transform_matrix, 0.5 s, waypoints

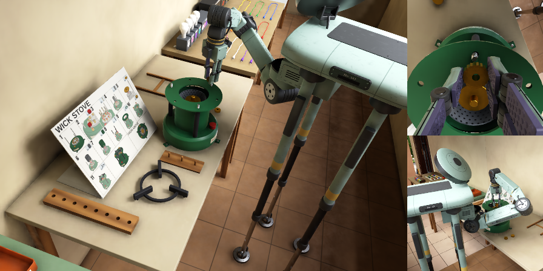R 466 172 264, 1 0 -100, -98 19 -1, 27. Base. Camera -123 1125 959, 39 -63 -67, -80 -60 10
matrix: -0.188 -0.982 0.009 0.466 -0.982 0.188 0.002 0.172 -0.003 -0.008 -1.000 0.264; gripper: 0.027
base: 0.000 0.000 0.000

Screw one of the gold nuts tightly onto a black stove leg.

matrix: -0.189 -0.982 0.007 0.465 -0.982 0.189 0.001 0.158 -0.002 -0.007 -1.000 0.260; gripper: 0.000
